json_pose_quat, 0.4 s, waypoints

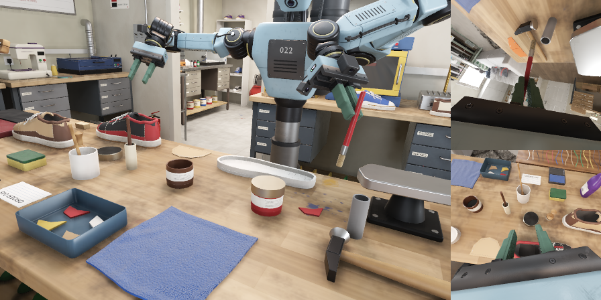R 440 -389 245, 67 6 -74, 30 -93 20, 40. L 577 297 243, 61 49 -62, -71 68 -18, 9. Camera 1188 357 359, -83 -45 -33, -49 87 3
{"right": {"position": [0.440, -0.389, 0.245], "rotation": [0.038, 0.917, 0.177, 0.356], "gripper": 0.040}, "left": {"position": [0.577, 0.297, 0.243], "rotation": [0.424, -0.390, 0.812, 0.095], "gripper": 0.009}}

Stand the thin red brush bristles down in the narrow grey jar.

{"left": {"position": [0.598, 0.345, 0.231], "rotation": [0.421, -0.317, 0.836, 0.153], "gripper": 0.000}}
